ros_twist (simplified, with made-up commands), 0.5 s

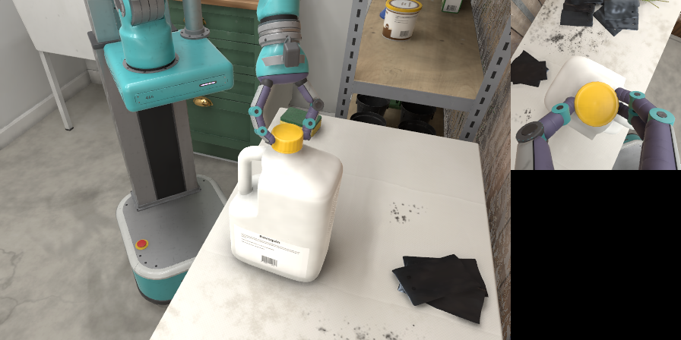R 675 66 267, 51 -15 -84, -29 -96 0, 39, tips 0 -27 122, 10 26 123, -10 27 122. Camera 1078 -180 606, -68 33 -66, 43 90 0

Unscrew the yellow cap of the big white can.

twist: {linear: {x: 0.000, y: -0.003, z: 0.000}, angular: {x: 0.00, y: 0.01, z: 0.81}}
gripper: {position: 0.024}
thumb: {thumb_x: 0.000, thumb_y: 0.000, thumb_z: 0.000}
index: {index_x: 0.000, index_y: -0.002, index_z: 0.000}
middle: {middle_x: 0.000, middle_y: 0.002, middle_z: 0.002}
